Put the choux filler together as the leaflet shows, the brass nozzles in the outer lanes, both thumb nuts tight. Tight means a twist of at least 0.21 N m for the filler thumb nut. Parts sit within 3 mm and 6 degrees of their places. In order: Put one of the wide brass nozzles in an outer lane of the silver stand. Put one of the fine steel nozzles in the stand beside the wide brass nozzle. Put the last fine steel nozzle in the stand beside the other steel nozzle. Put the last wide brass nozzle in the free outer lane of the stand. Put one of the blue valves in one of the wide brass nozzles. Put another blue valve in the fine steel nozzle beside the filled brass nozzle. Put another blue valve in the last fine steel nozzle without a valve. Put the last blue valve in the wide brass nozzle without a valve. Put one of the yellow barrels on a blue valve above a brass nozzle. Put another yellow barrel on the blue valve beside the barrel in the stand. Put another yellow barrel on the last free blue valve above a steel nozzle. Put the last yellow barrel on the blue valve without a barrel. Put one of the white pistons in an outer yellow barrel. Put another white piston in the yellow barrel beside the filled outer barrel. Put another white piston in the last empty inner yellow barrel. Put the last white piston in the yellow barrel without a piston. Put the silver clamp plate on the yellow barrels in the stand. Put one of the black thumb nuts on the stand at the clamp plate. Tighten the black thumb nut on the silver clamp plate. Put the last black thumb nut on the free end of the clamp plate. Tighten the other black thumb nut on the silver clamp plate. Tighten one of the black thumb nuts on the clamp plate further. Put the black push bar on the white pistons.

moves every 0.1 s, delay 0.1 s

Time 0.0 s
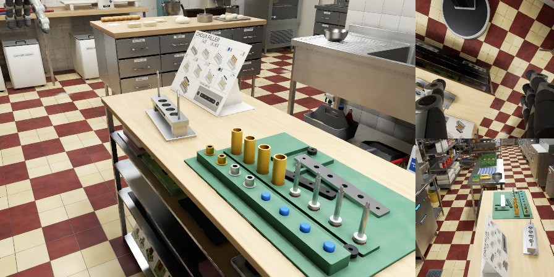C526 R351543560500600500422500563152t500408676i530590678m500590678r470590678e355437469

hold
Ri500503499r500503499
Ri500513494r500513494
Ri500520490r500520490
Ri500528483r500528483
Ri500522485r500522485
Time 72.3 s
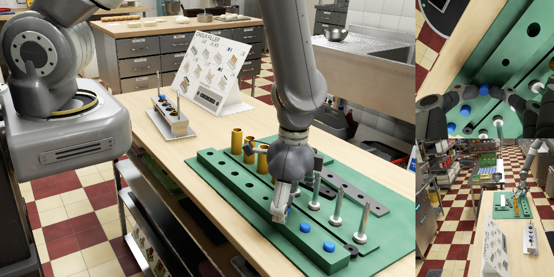C526 R543622412500600500543500590018t500477659i530622659m500518661r470624657e505462400

Rt500503497i500495504m500492495r500493506
Ri500493506r500492506
R500497500t500505498i500494505m500492497r500492506
R500493500i500495503m500493498r500492506
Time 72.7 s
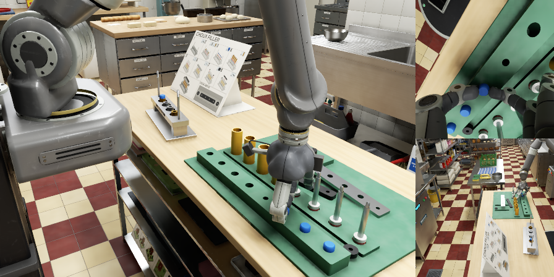C526 R543622412500600500543500590015t500478657i530614666m500516659r470617663e505462400

R499490500i500495503r500492505
R500487500t500505498m500493497r500492505
R500488500i500502499m500493497r500492505
R500492500r500492505
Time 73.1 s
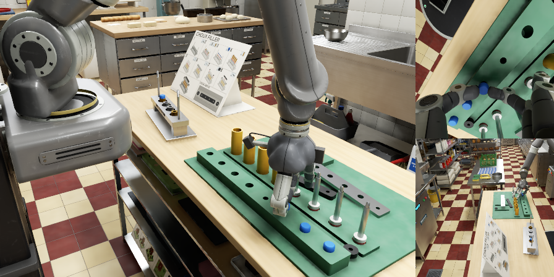C526 R543617412500600500543500590014t500478658i530603673m500515659r470608669e502460400

R500496500t500505498r500492505
Rr500492504
hold
hold
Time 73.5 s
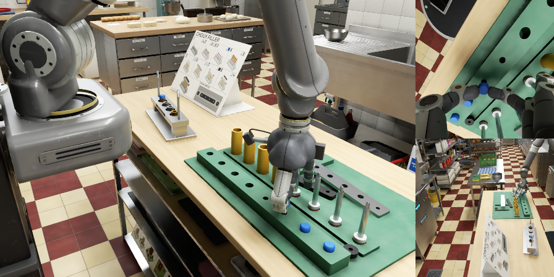C526 R543616412500600500543500590014t500478658i530607671m500515660r470598675e501458399

R500494500r500497501
R500486500
R500477500501498500500
R501469500501497500500
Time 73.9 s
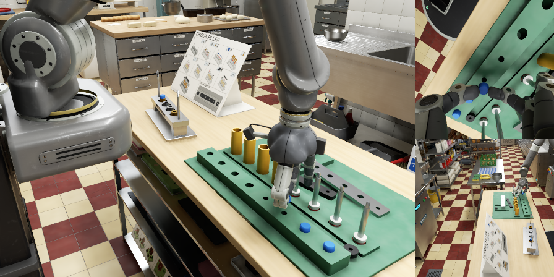C526 R543611412500600500542500591014t500478658i530608671m500515660r470595676e499456399

R502459499500497500500
R503452501500496501500
R503451504500495501500
R504455507500495501500
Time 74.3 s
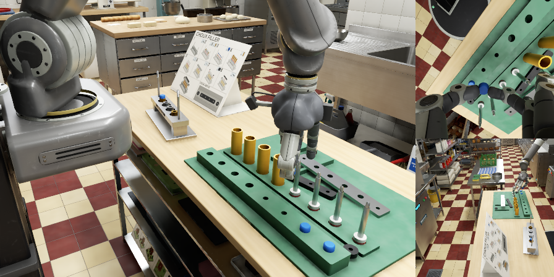C526 R544592412500600501537499593014t500478658i530608671m500515660r470594676e486447396

R503465514500495501500
R499477522500495500500
R493487532500493500500
R487494541500490501500
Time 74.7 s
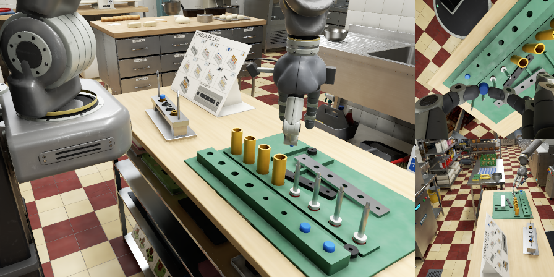C526 R544579420501600501529499596014t500478658i530608671m500515660r470594676e476441398

R481499548499488501500
R477502552500486500500
R474503553500485500500
R473502552500484500500
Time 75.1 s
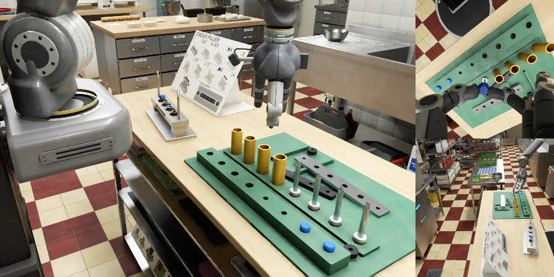C526 R535578442500600500509500600014t500478658i530608671m500515660r470594676e474441404

R472502552501483500500e502502513
R471502552501483500500e503503513
R470501551501483500500
R470500551501483500500
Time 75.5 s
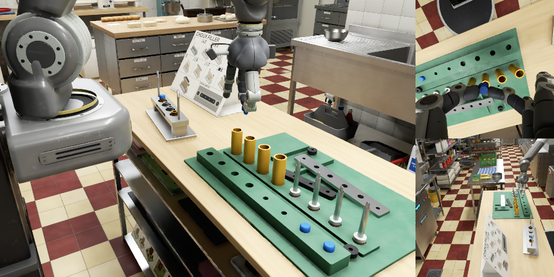C526 R522579465500600500483500599014t500478658i530608671m500515660r470594676e475442411

R470500550500482500500
R470500551500482501500
R469500551501482501500
R469500550501482500500
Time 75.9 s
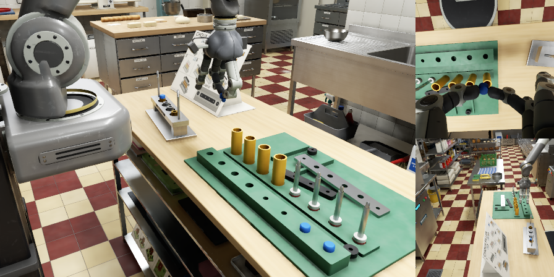C526 R509579488500600500456500590014t500478658i530608671m500515660r470594676e476444420

R469500549501483500500
R468501550501483500500
R469502550500483500500
R468502550500483500500
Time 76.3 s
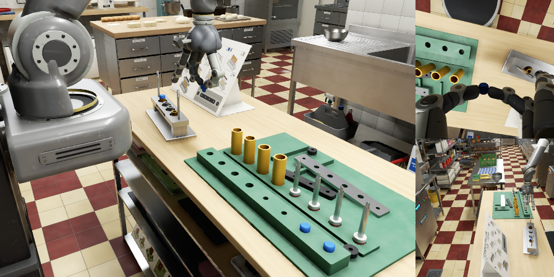C526 R495580510500600500434500575014t500478658i530608671m500515660r470594676e479449432

R467504550501484500500
R468506549501485500500
R468508548501485500500
R469510548501486500500
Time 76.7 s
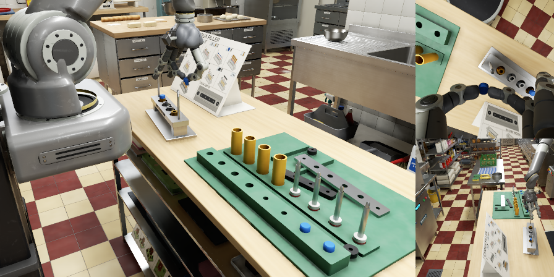C526 R480582533500600499417500556014t500478658i530608671m500515660r470594676e479458448

R469514548501487500500
R470519546501488500500
R473525541501490500500
R478530535501492500500
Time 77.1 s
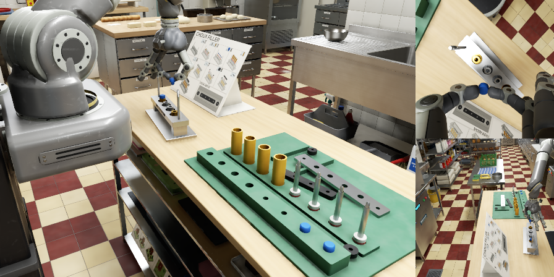C526 R466589554500600499408500539014t500478658i530608671m500515660r470594676e476471465

R486531524502494499500
R493528514502496499500
R497521506
R500515501
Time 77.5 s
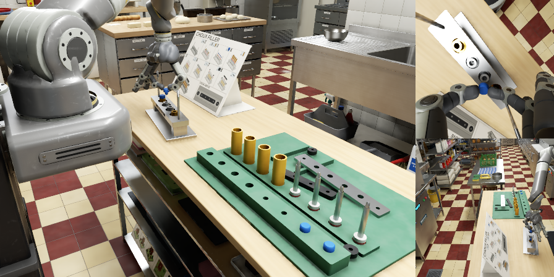C526 R460602563500600499405500531014t500478658i530608671m500515660r470594676e472485477

R501507499
hold
hold
R500500500
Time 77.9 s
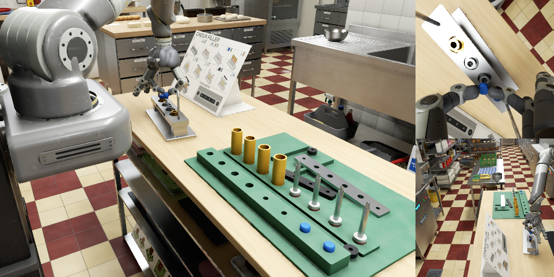C526 R461605564500600500405500531014t500478658i530608671m500515660r470594676e472487478

R500501500499500501500
R500501500495500501500
R499501500492500502500
R498507500492500502500
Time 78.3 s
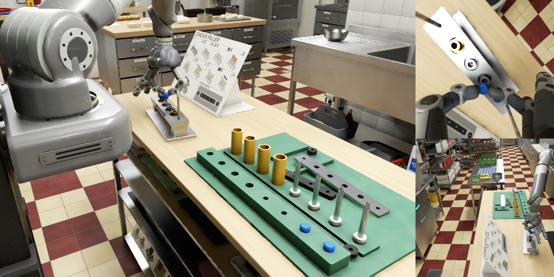C526 R460605563499600495405500531014t500478658i530608671m500515660r470594676e472489479

R499512499494500502500
R500513499497500501500
R500511500
R500507500
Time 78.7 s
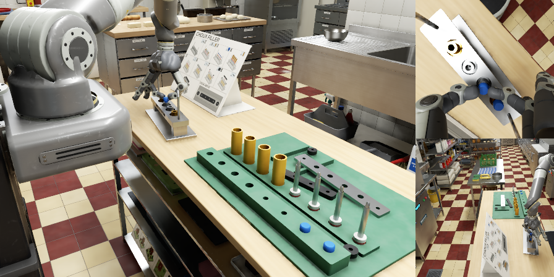C526 R460610563497599488405501531014t500478658i530608671m500515660r470594676e470496484

hold
hold
Rt500503499m500496499
R501501500500501500500t500499500i500501500m500499500
Rt500498500m500502500
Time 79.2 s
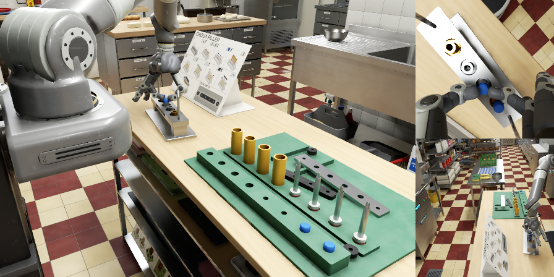C526 R460611563497599488405501531014t500478658i530608671m500515660r470594676e470497484

R501500500500499500500t500497500m500503500
R500494500t500496500i500500501m500505500e503499499
R500487499t500492500i500504497m500510500r500509496
R500482499i500510493m500510500r500517491
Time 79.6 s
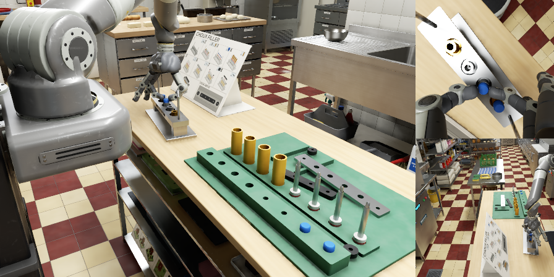C526 R460610563497599488405501531019t500476658i530608670m500518660r470594676e471497484

R500478497500501500500i500511491r500517491
R504474492500502500500i500512491r500516489
R510472485500504500500i500506495r500515489
R518471474500506500500i500505496m500501500
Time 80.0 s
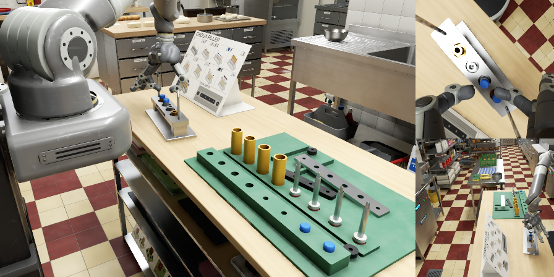C526 R461601562497599489405501532035t500470658i530616665m500528660r470612667e472490480

R525472464500508500500i500505496r500507494
R531476457500510500500i500508493
R534481454500512500500i500505496r500501499
R536487452500513500500i500503497r500505496
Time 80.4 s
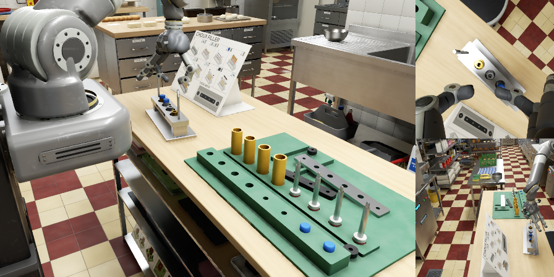C526 R471589547496599490410501543036t500469658i530621660m500528660r470621660e478474466

R536490451500514500500r500505496
R536493450500515500500i500501499r500503497
R536495450500515500500
R536497451500516500500
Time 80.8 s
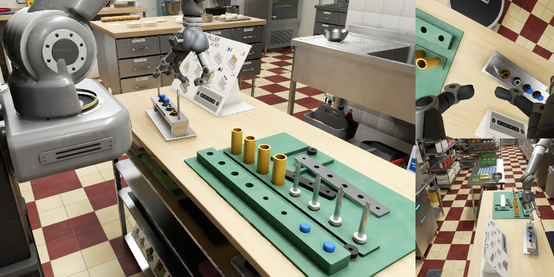C526 R487584525495600493421500562036t500469658i530624657m500528660r470625657e483460448

R536498451500517500500r500503497e506485465
R535499450500517499500
R535501450500517499500
R534502450500517499500
